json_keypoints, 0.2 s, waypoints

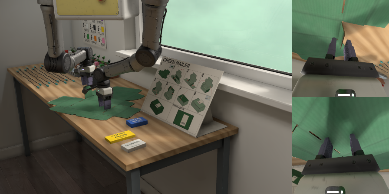R 277 138 795, 0 0 -100, 62 78 0, 50. L 411 308 869, 0 0 -100, 18 98 0, 24. Base. Camera -1323 -676 1421, 89 32 -31, 33 -94 -3
{"right": {"points": [276.8, 138.2, 914.8, 255.0, 110.5, 794.9, 298.4, 165.5, 794.7]}, "left": {"points": [410.3, 308.2, 989.1, 414.7, 330.1, 869.1, 406.7, 286.5, 869.1]}, "base": [0.0, 0.0, 0.000]}

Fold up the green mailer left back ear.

{"right": {"points": [276.6, 137.5, 904.9, 255.0, 110.4, 784.8, 298.2, 165.4, 785.0]}, "left": {"points": [410.3, 310.0, 969.1, 415.3, 334.9, 849.2, 406.2, 285.7, 849.0]}}
